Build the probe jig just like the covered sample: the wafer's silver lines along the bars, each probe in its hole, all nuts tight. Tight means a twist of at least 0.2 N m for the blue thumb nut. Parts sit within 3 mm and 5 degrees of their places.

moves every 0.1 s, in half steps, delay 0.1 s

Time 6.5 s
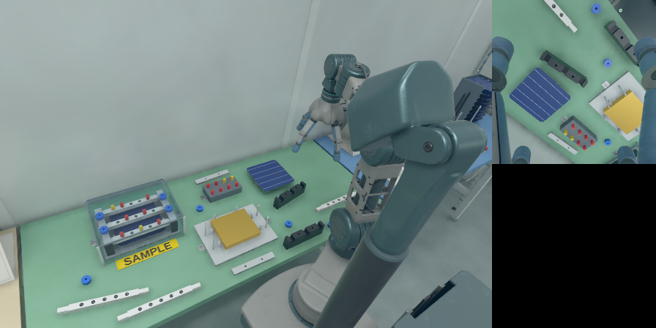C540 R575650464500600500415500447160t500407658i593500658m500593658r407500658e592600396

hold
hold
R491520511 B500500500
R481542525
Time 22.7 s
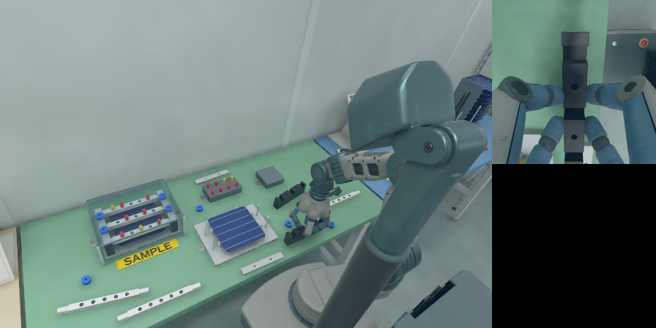C540 R575712424500600500475500403033t500475657i527500657m500527657r474500656e603601378

R500440500
R500442500
R498442502
R492440503498508500500
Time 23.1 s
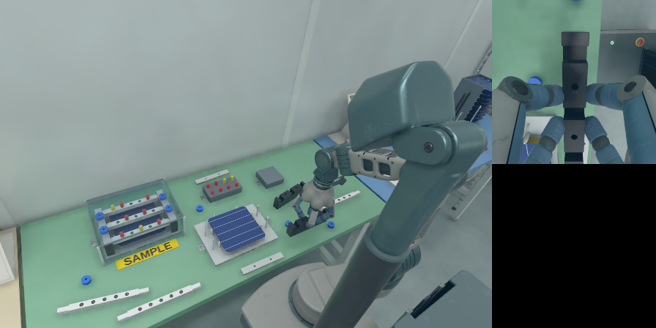C540 R575700425500600500475500403033t500475657i527500657m500527657r474500656e607600371

R479440509498524500500
R460452515500546500500
R442474523500566500500
R433492525500578500500
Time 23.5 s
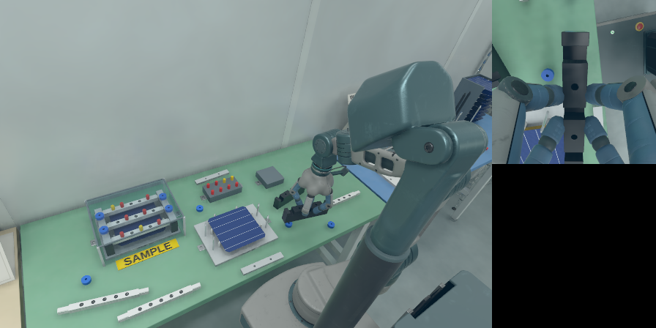C540 R569689427500600500453500412033t500475657i527500657m500527657r474500656e609600370

R429498527500582500500
R429498527500584500500e455508546
R429498527500584500500
R431498525500582502500
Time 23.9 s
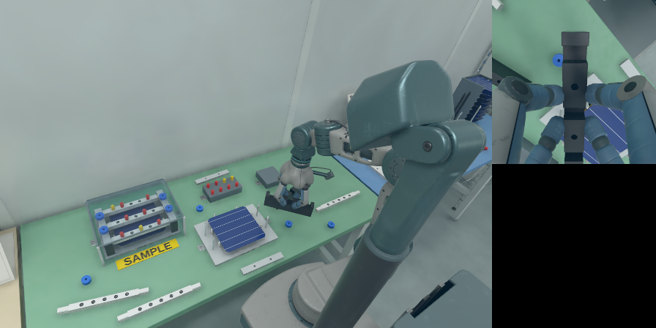C540 R553688433501600500408501461033t500475657i527500657m500527657r474500656e598601382

R429498527500582502500
R436508524500576502500t500514494m501479490
R446524519500566502500m501479490
R464538515500546500500m501479490
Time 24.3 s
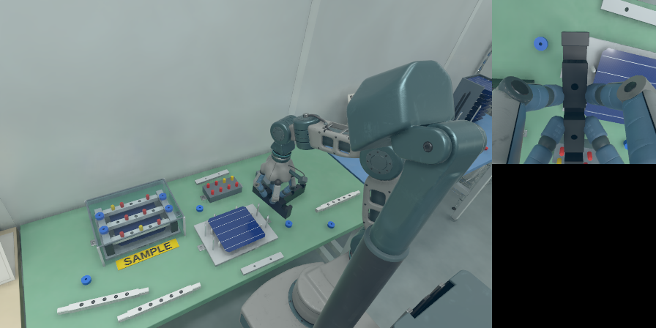C540 R539691438500600500401500514033t500475657i527500657m500527657r474500656e589604391

R481544508500522500500m501479490
R496534500m502479490
R502514498m502479490
R500502500502500502500m502479490
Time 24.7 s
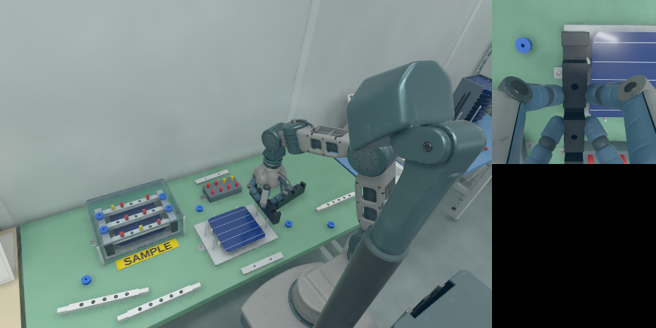C540 R537698439500600500403500524033t500475657i527500657m500527657r474500656e586605394

Rm502479490
Rm502479490
Rm502479490
R502502498498500500500m502479490
R501508496m502479490
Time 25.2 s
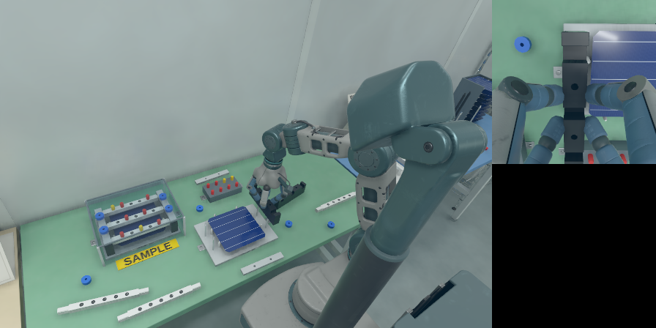C540 R537698439500600500403500524033t500475657i527500657m500527657r474500656e586605394

R502512498i477499490m502479490r519499491
R500514500i477499490m502479490r519499491
R500516500i477499490m502479490r519499491
R500516500i477499489m502479490r519499491
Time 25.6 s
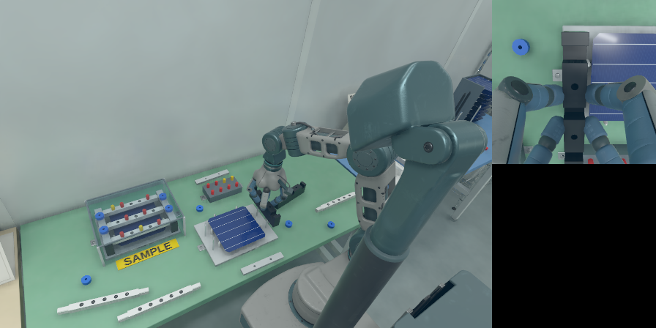C540 R537701439500600499403500524033t500475657i527500658m500527657r474500656e585606395

R500510500i477499489m502479490r519499491
Ri477499489m502479490r519499491
Ri478499490m502479490r519499491
Ri478499490m502479490r519499491
Ri477499489m502479490r519499491
R500502500i477499489m502479490r519499491
R498500500i477499489m503479490r519499491
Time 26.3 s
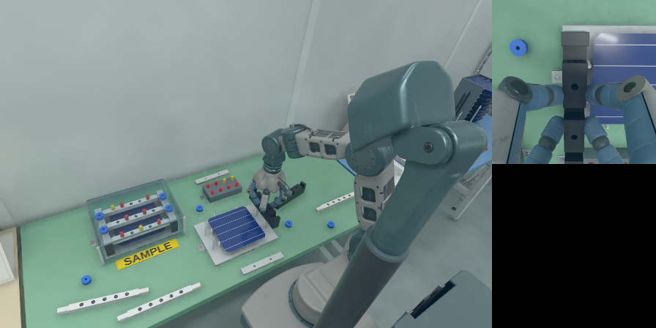C540 R537702439500600499403500524033t500475657i527500658m500527657r474500656e585606395

Ri477499489m503479490r519499491
Ri477499489m503479490r519499491
R500500498i477499489m503479490r519499491
Ri477499489m503479490r519499491
R502500498i477499489m503479490r519499491
R504500500i477499489m503479490r519499491
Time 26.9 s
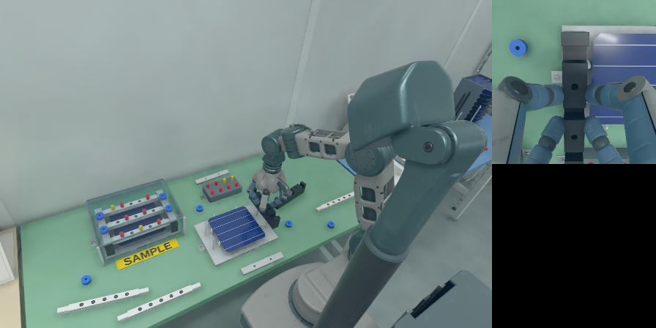C540 R537702439500600499403500524033t500475657i527500658m500527657r474500656e585606395

Ri477499489m503479490r519499491
R500498502i477499489m503479490r519499491
R499498504i477499489m503479490r519499491
Ri477499489m503479490r519499491
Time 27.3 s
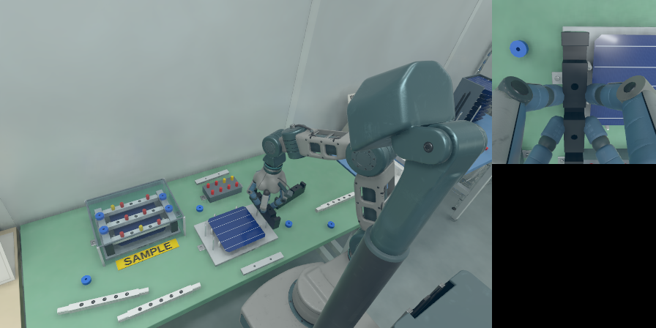C540 R537703439500600499403500524033t500475657i527500658m500527657r474500656e585606395

R498498500i477499489m503479490r519499491
R498500500i477499489m503479490r519499491
R500500498i477499489m503479490r519499491
Ri477499489m503479490r519499491
